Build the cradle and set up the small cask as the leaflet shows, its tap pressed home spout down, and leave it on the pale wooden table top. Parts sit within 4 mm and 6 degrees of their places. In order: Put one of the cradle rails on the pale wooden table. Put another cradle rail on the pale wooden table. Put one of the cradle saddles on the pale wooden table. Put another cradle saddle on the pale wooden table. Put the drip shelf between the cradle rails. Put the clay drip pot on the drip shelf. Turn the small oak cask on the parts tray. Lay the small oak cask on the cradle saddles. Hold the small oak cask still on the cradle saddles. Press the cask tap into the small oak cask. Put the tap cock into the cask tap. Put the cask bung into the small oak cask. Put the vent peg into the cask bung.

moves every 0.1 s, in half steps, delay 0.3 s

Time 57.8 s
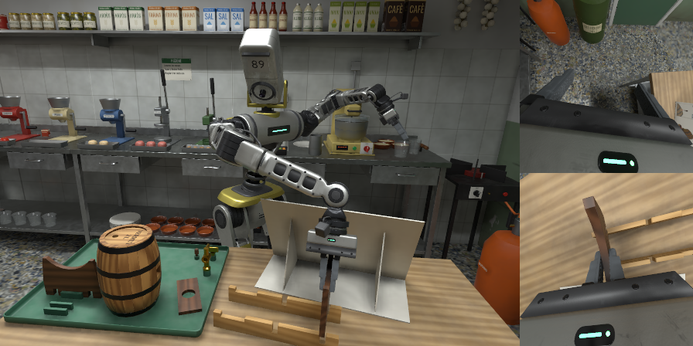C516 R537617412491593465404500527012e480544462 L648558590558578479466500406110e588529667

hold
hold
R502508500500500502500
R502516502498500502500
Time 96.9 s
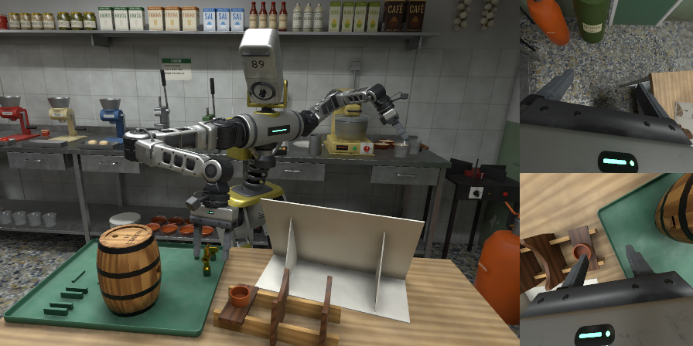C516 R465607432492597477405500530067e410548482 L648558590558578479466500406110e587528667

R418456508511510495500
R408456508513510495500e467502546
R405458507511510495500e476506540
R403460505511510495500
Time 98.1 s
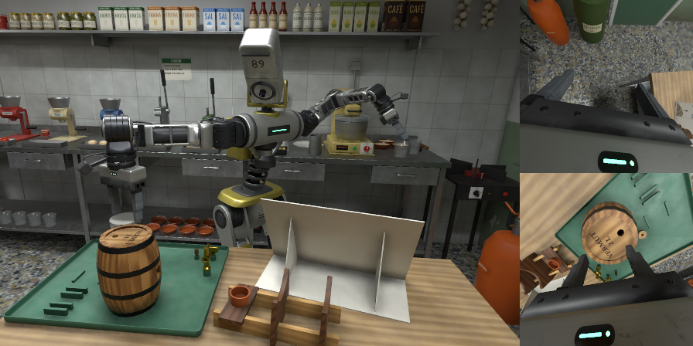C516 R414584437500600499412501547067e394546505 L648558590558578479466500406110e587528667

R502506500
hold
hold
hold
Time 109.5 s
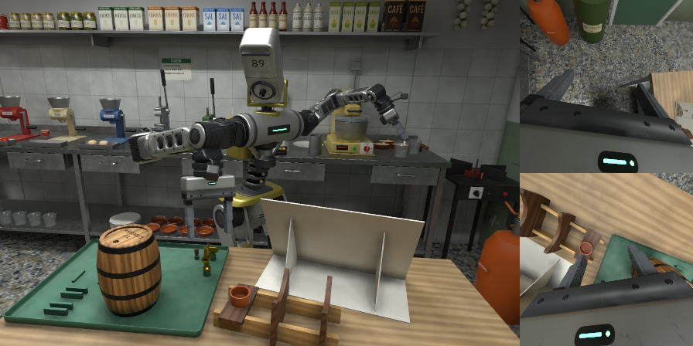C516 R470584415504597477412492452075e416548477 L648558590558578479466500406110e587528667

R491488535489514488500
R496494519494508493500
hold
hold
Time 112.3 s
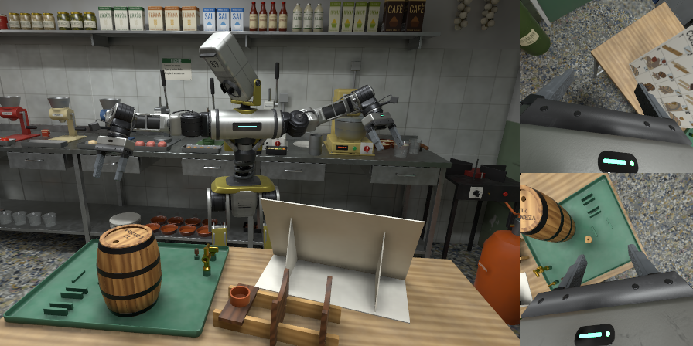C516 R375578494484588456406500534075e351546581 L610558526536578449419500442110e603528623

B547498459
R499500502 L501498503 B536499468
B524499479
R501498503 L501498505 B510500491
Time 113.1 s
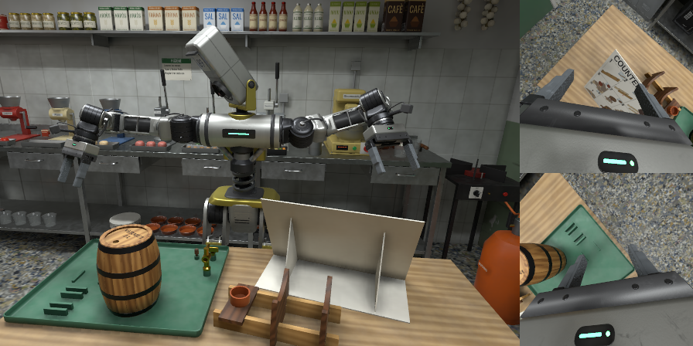C516 R353579482474588461416500555075e350546572 L590558460524579443408500461110e606528557

hold
hold
E502500
E515502
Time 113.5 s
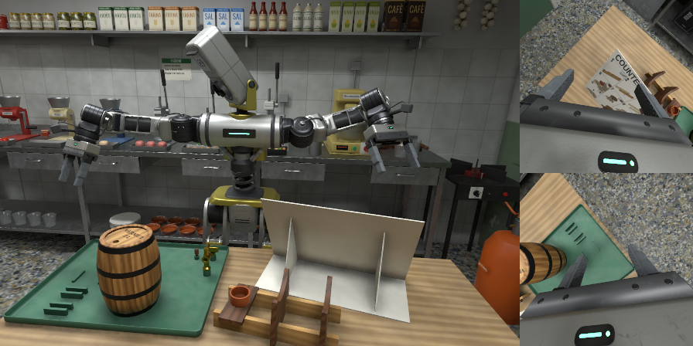C516 R354579483474588461416500554075e350546573 L591558462524578443408500461110e606528559

E543506
E576511
E607515
E626518
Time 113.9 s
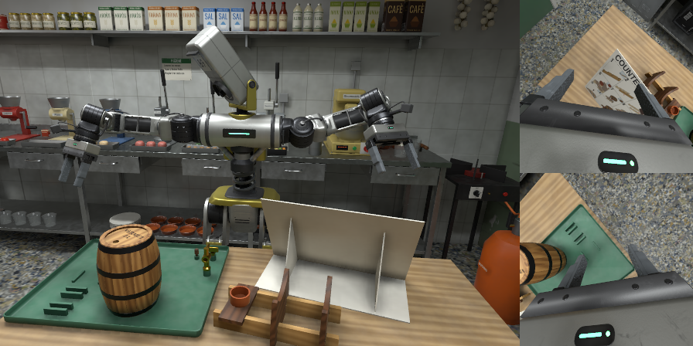C516 R354579483474588461416500554075e350546573 L591558462524578443408500461110e606528559

E631519
E621517
E596514
E561509
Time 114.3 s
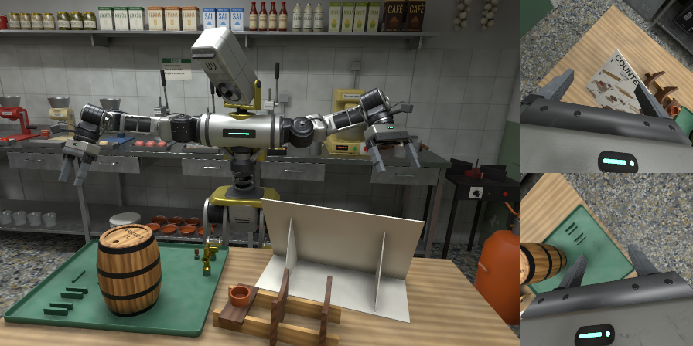C516 R354579483474588461416500554075e350546573 L591558462524578443408500461110e606528559

hold
hold
hold
hold
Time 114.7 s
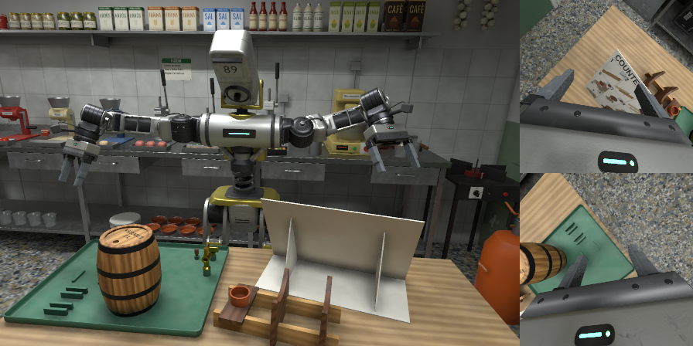C516 R354579483474588461416500554075e350546573 L591558462524578443408500461110e606528559

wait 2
L479490496497508510489
L455480491495516523500
L430470486492524533500
L413462484491530541500
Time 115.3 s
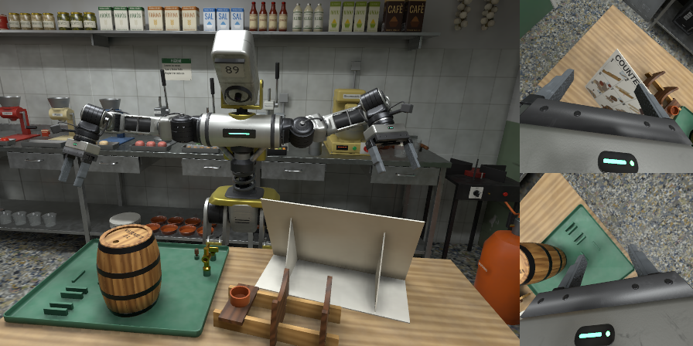C516 R354579483474588461416500554075e350546573 L591558462524578443408500461110e606528559

L405460483489534546500
L402462486488534548500
L400466488488532548500
L400470490488532548500
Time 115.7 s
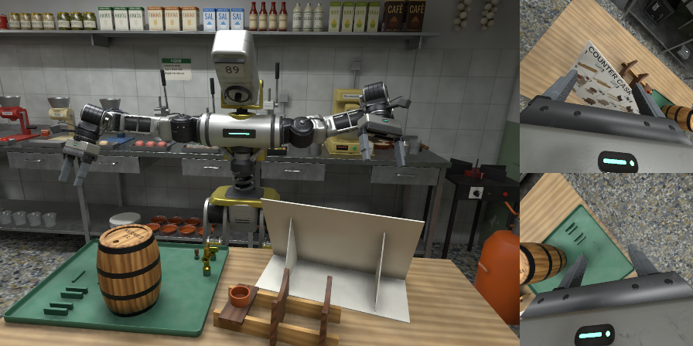C516 R354579483474588461416500554075e350546573 L577552459495578437406476478099e607532557

L400476492488532550500
L399484494486530550500
L397496496486530550500
L397508500488530550500
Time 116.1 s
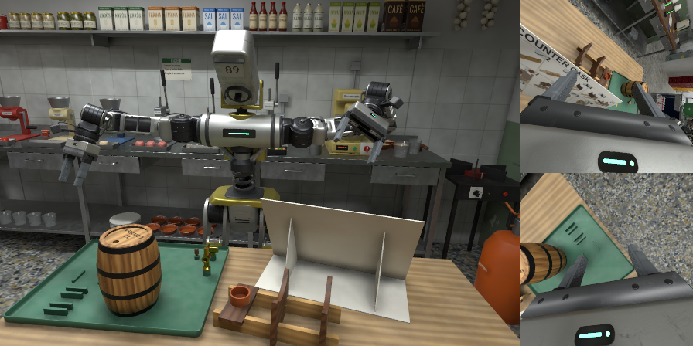C516 R354579483474588461416500554075e350546573 L554544457452562438419442504099e608538551

L408522503491524545500
L418530506495518539500
L429530509498514532500
L432524508503512528500
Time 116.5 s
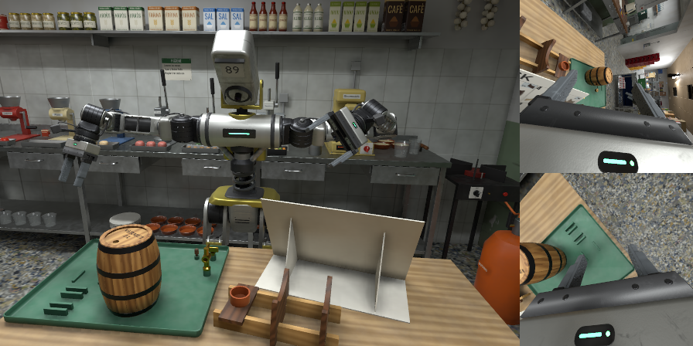C516 R354579483474588461416500554075e350546573 L532543456420532449450418526099e609542546

L421520510510512529500
L405518511516512532500
L397510512522510536500
L395500515528508535500
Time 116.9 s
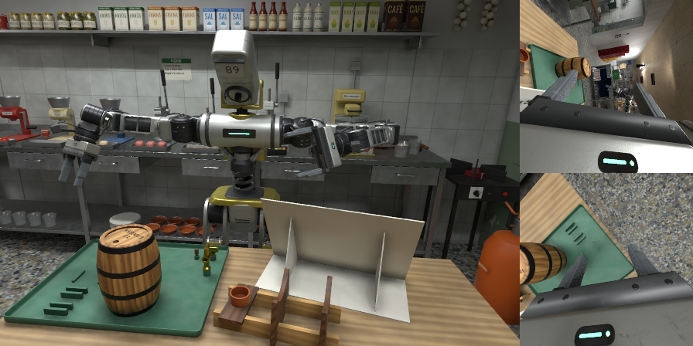C516 R354579483474588461416500554075e350546573 L515548458410509458477408532099e608548538

L397492512534504530500
L401486512537500526500
L412488509535496520500
L426498507530494515500
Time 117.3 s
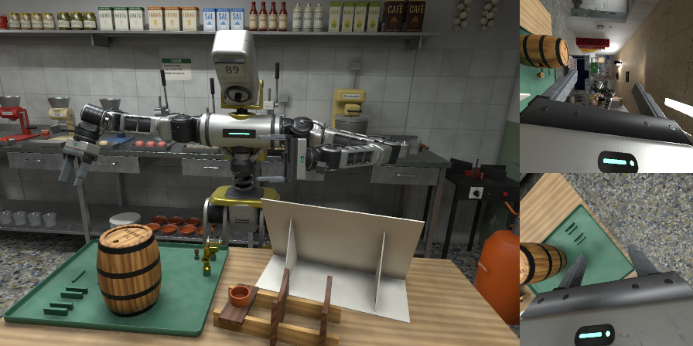C516 R354579483474588461416500554075e350546573 L492551461407491465504401516099e603561522

L430510504525492509500e441542443
L428522501523490505500
L423542497520486502500
L421562495518480496500
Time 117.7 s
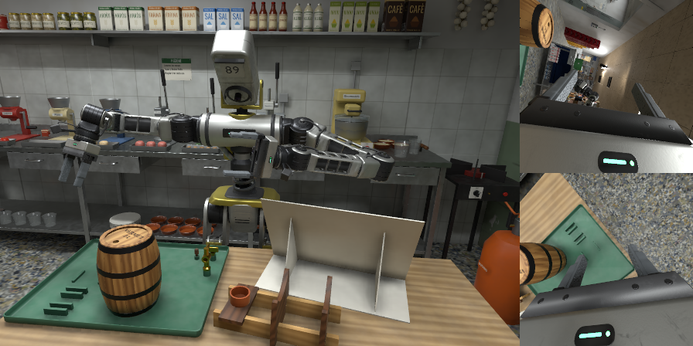C516 R354579483474588461416500554075e350546572 L473549463409486460519402490099e591568505

L425574495511478491500
L433582494507476487500
L441588491500476486500
L444592491496476484500e419558516
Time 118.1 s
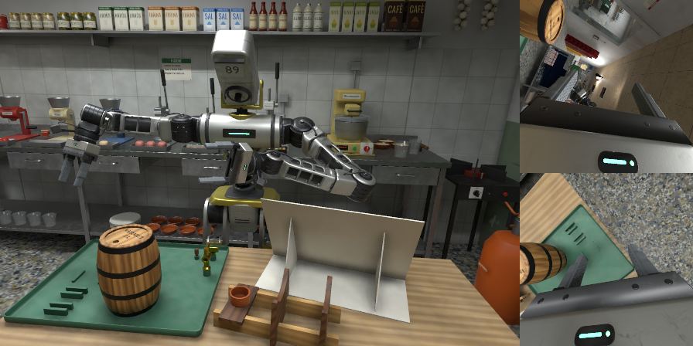C516 R354579483474588461416500554075e350546572 L456558463414492449522405477099e572582495

L448594490492476483500e426552523
L452594490488476483500e431550528
L458596489486478484500e436546534
L461594491484480484500e440538535
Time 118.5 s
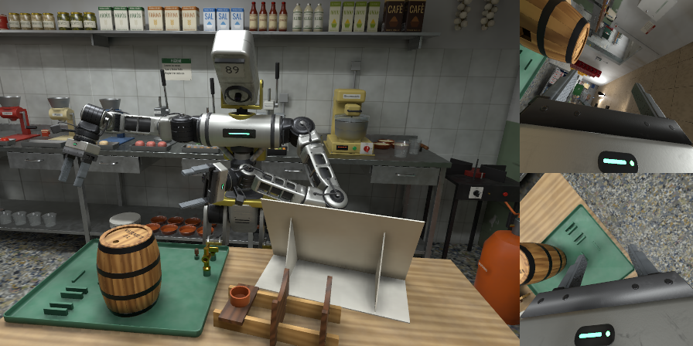C516 R354579483474588461416500554075e350545572 L442577462425501434516403480099e552596496

L467580494484482484500e447528531
L475562493486486488500e456518521
L483536490493492493500
L489512489
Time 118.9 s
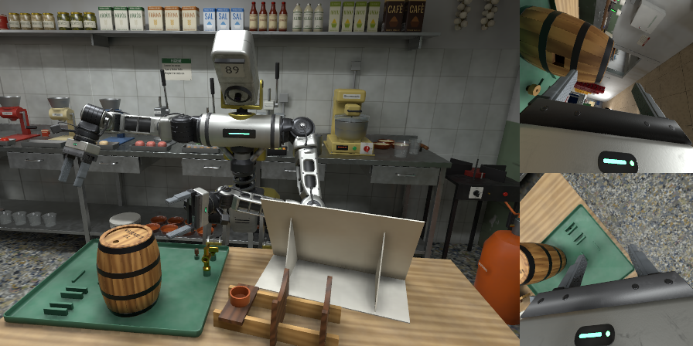C516 R354579483474588461416500554075e350546573 L432598459437502422506400493099e538606503

L495502493
L498500496500500500500
hold
hold
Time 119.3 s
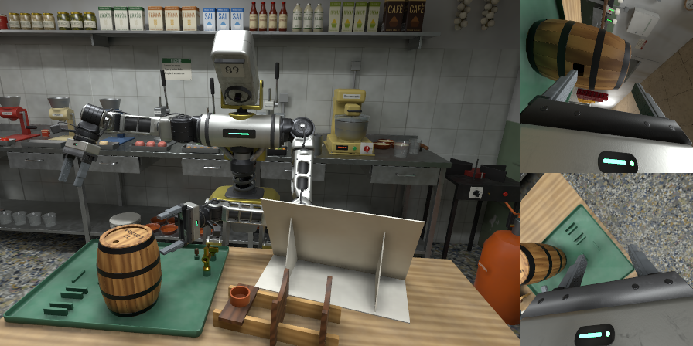C516 R354579483474588461416500554075e350546572 L427607457443500418500400500099e531609506

hold
L493500491500504500500
L486500482500506500500
L485500480
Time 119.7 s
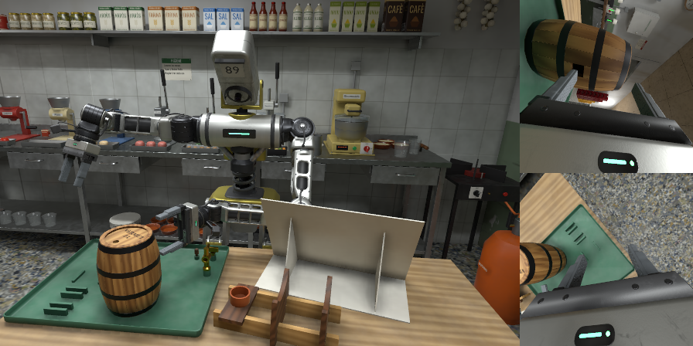C516 R354579483474588461416500554075e350546572 L427607457443500418500400500099e530609506

L488502481500502500500
L488502483
L488500485
L488498485
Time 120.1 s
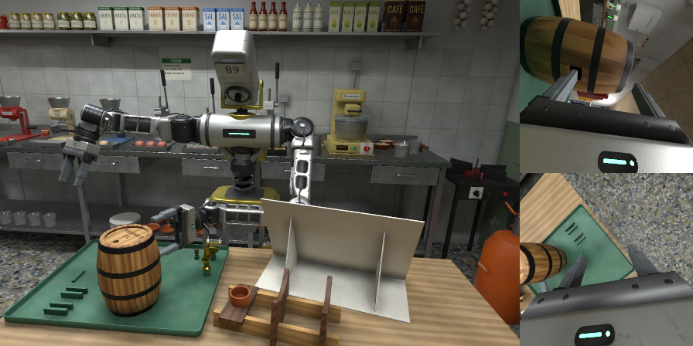C516 R354579483474588461416500554075e350546572 L424607453441500420500400500099e529607504

L488500481
L485500480
L486500482
L490500485
